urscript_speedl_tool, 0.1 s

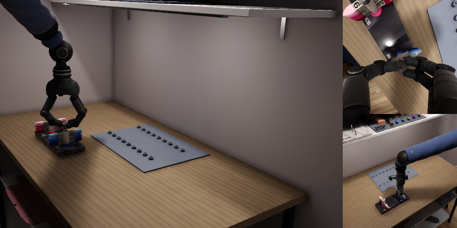R -361 443 1278, 0 100 0, 100 0 9, 13, tips 0 -18 158, 15 17 160, -15 17 160. Base. Camera 534, 1 29 96, 100 -3 0

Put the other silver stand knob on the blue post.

speedl(in_tool([0.005, -0.004, 0.015, 0.00, 0.00, 0.00]), a=5)
rq_move(255)
set_thumb([0.000, 0.000, 0.000])
set_index([0.000, 0.000, 0.000])
set_middle([0.000, 0.000, 0.000])
set_base([0.000, 0.000, 0.00])
